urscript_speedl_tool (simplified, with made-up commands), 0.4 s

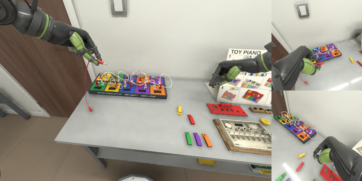R 328 269 338, -36 93 -8, -22 0 98, 0, tips 14 40 124, 18 52 126, 7 44 68, -10 41 61, -21 40 55. L -132 157 333, 51 86 -3, -8 1 -100, 1, tips 14 -34 124, 16 -56 126, 7 -45 64, -11 -43 57, -22 -42 52. Base. Head 6 42. Camera 467, 0 67 74, 100 0 0

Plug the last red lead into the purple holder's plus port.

right: speedl(in_tool([-0.013, 0.001, 0.027, 0.00, 0.00, 0.00]), a=5)
right: rq_move(255)
right: set_thumb([0.000, 0.000, 0.000])
right: set_index([0.000, 0.000, 0.000])
right: set_middle([0.000, 0.000, 0.000])
right: set_ring([0.000, 0.000, 0.000])
right: set_little([0.000, 0.000, 0.000])
left: speedl(in_tool([0.055, -0.048, 0.198, -0.19, -0.43, 0.77]), a=5)
left: rq_move(255)
left: set_thumb([0.000, 0.000, 0.000])
left: set_index([0.000, 0.000, 0.000])
left: set_middle([0.000, 0.000, 0.000])
left: set_ring([0.000, 0.000, 0.000])
left: set_little([0.000, 0.000, 0.000])
set_base([0.000, 0.000, 0.000])
set_head([0.00, 0.00])
